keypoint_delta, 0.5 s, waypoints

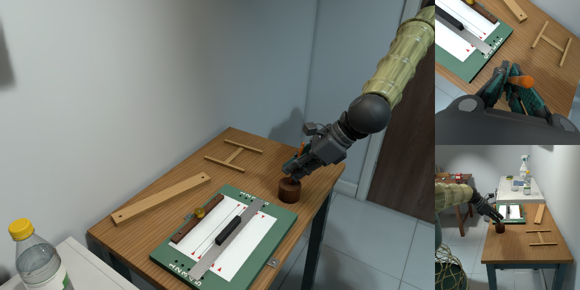R 180 504 664, -60 78 18, 27 -1 96, 6. Base. Camera 1375, -2 53 85, 100 4 0

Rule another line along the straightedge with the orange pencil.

R482456475502501495497501484 B500500500
